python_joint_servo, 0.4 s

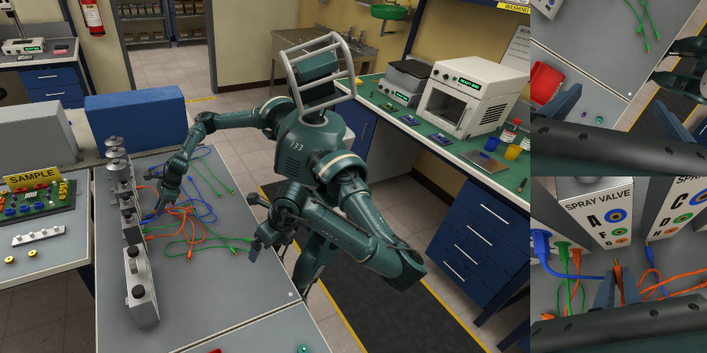R joints 76 35 -84 94 52 -73 62, 583 -142 93, 49 1 -87, 2 -100 0, 14. L joints 81 83 -50 122 114 -103 -24, 332 316 292, 9 -24 -97, -93 -36 1, 110. Torso joints 456. Base. Camera 573 781 940, -34 -71 -62, -91 41 3
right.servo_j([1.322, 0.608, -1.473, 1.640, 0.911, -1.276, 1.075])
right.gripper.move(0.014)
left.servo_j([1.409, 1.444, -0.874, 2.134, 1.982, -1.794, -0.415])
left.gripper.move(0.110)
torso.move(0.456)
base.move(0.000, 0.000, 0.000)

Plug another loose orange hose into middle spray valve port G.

right.servo_j([1.250, 0.581, -1.495, 1.567, 0.837, -1.209, 1.094])
right.gripper.move(0.000)
